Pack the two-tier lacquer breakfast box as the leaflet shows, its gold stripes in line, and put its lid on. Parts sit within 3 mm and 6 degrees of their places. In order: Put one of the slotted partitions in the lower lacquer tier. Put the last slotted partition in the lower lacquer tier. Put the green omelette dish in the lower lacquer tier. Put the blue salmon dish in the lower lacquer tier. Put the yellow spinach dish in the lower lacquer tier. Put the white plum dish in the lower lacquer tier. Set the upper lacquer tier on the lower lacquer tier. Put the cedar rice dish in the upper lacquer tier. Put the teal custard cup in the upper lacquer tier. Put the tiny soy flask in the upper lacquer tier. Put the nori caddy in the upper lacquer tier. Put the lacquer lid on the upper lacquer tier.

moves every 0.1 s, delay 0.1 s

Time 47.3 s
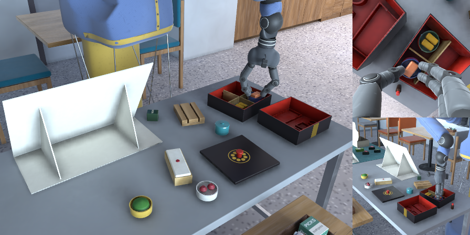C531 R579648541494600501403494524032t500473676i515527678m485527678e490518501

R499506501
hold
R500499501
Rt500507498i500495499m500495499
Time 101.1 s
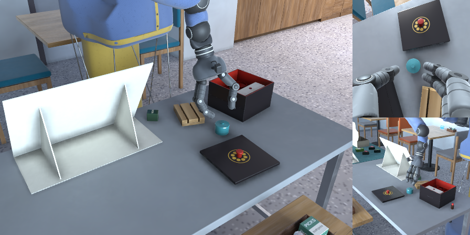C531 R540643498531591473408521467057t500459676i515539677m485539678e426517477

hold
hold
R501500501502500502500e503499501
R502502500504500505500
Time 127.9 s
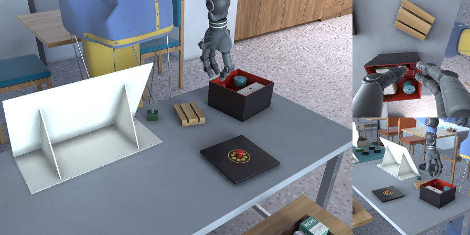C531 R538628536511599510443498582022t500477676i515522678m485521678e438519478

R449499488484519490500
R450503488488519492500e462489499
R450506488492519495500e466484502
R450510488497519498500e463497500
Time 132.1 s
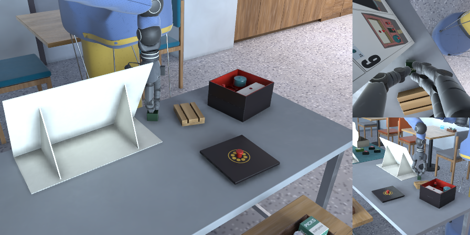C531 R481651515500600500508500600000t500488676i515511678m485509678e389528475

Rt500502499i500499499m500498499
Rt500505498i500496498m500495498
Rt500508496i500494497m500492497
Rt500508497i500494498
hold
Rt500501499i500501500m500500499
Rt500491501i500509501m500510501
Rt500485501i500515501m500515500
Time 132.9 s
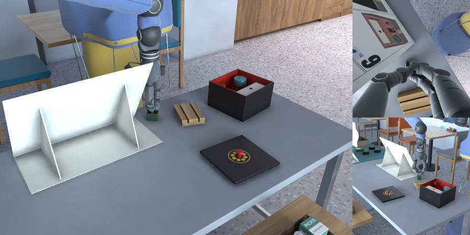C531 R481651515500600500508500600000t500493675i515506677m485505677e389528475

Rt500485501i500514501m500515501
Rt500491501
hold
hold
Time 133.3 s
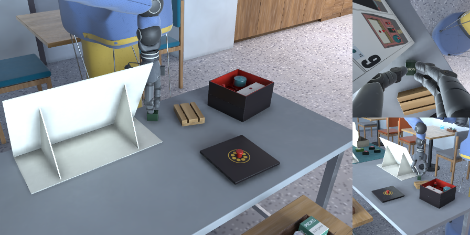C531 R481651515500600500508500600019t500478676i515520678m485520678e389528475

hold
R501500502500502500500
R502500502500504500500
R501500502
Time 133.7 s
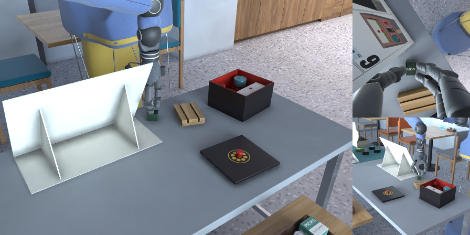C531 R481651515500600500510500599021t500477677i515521678m485521678e389528475

hold
hold
Rt500504500i500496500m500496500
Rt500505500m500495500
Rt500505500i500496500m500495500
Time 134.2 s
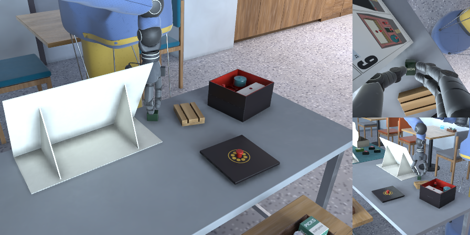C531 R482651516500600500511500599018t500479677i515520678m485520678e390528475

Rt500505500i500495500m500495500
Rt500505500m500495500
Rt500505500i500495500m500495500
Rt500505500i500495500m500495500
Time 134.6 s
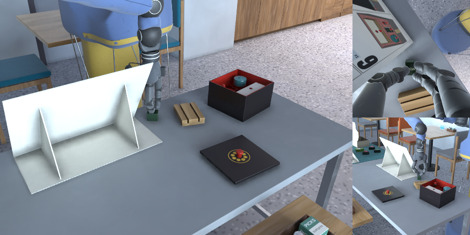C531 R482651516500600500511500599007t500485677i515515678m485514678e390528475

Rt500505500i500495500m500495500
Rt500505500i500495500m500495500
Rt500501500i500499500m500499500
Rt500504498i500497499m500496499
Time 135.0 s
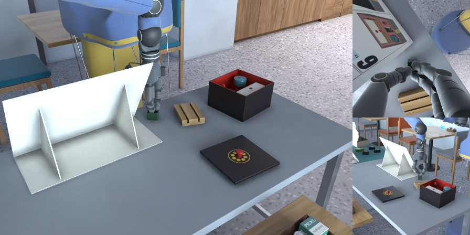C531 R482651516500600500511500599000t500491677i515509678m485508678e390528475

Rt500506497i500496498m500495498
Ri500495498
Rt500505498
Rt500499499i500501499m500501499
Rt500490501i500509501m500509500
Rt500484501i500514501m500514500
Rm500514501
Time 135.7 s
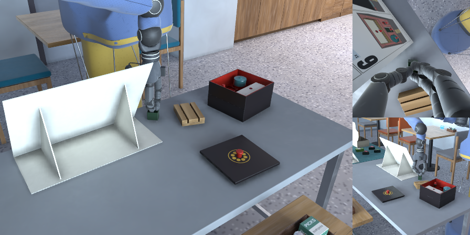C531 R482651516500600500511500599000t500491675i515509677m485508677e390528475

Ri500508501m500509501
hold
hold
R500497501
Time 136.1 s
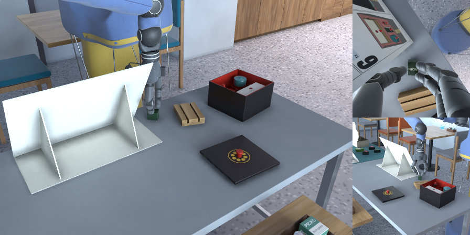C531 R482651516500600500511500599021t500478676i515521678m485521678e390528475

R500488501
R501479502499500499500
R505474506494500495500e494487504
R507475510488500492500
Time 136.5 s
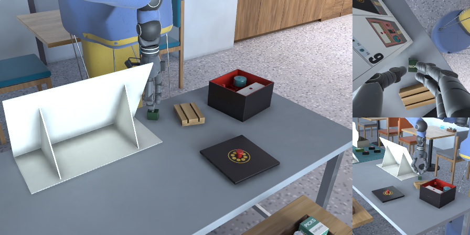C531 R482645516502600498512501599021t500477676i515521678m485521678e388526476

R508483511486500491500
R508492510488500491500
R505497506493500494500
R502498503
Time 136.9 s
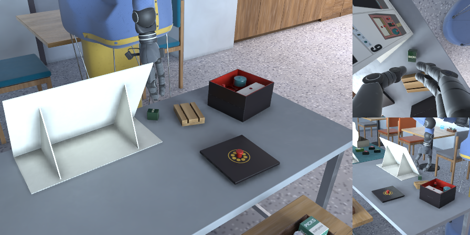C531 R486639519515597481513518598021t500477676i515521678m485521678e391521476

hold
hold
R499502501503500502500
R498505500506501505500
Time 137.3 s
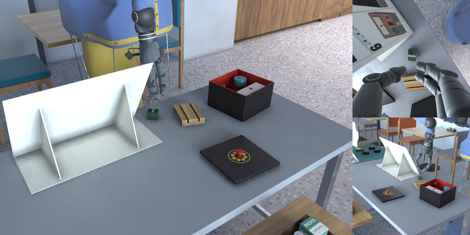C531 R486639519515597480513518598021t500477676i515521678m485521678e392521476

R497510498511502508500
R496514497514502510500e496508499
R494515497511502508500
R494514498506501504500
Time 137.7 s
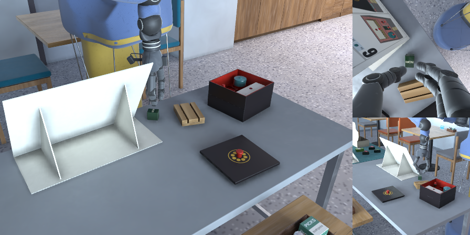C531 R484645518502600497514503599021t500477676i515521678m485521678e391524476

R495510499502500502500
R497505499
R499502500
hold
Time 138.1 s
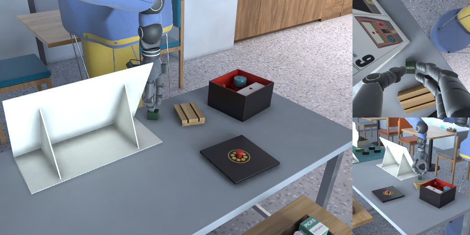C531 R482650517500600500514500599021t500477676i515521678m485521678e391527475

hold
R500498502
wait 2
R500501501500502500500
R499502501500503500500
R499501501500502500500
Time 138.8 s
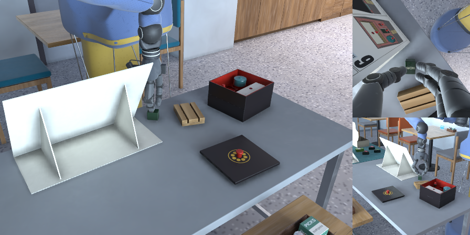C531 R482650517500600500516500599021t500477676i515521678m485521678e391527475

hold
hold
Rt500504500i500495500m500495500
hold
Ri500494500m500495500
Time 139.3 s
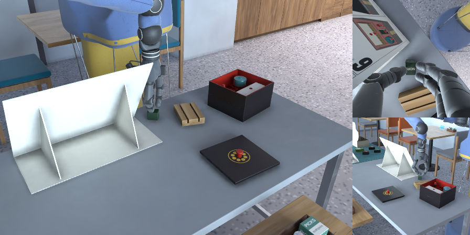C531 R482651517500600500517500598018t500479676i515519678m485520678e390528475

R500499501t500504501i500494500m500495500
Rt500504501i500494500m500495500
Rt500504500i500494500m500495500
Rt500506500i500494500m500495500
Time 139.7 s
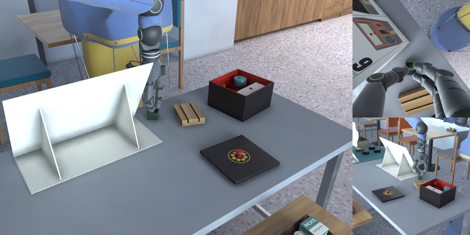C531 R482651517500600500517500598007t500484677i515512678m485514678e390528475

Rt500506500i500495500m500495500
Rt500505500m500495500
Rt500502499i500497499m500498499
Rt500505498i500495498m500495498
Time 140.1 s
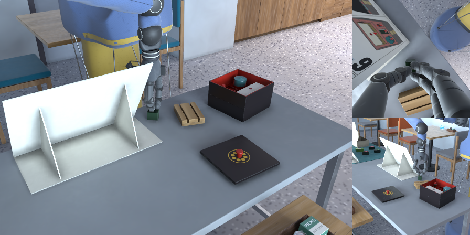C531 R482651517500600500517500598000t500490677i515507678m485508678e390528475

Rt500508496i500493497m500493497
Rt500509496i500493497m500493497
Rt500506497i500496498m500496498
Rt500497499i500505499m500505500
Rt500487501i500514501m500514501
Rt500485502i500516501m500516502
hold
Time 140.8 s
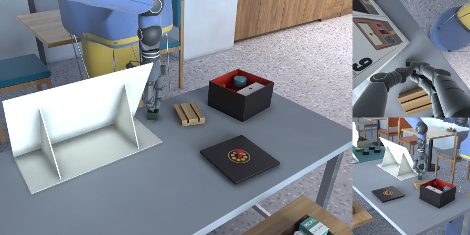C531 R482651517500600500517500598000t500490675i515509677m485509677e390528475

hold
hold
Rt500499500m500501500
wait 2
R501501501500498500500
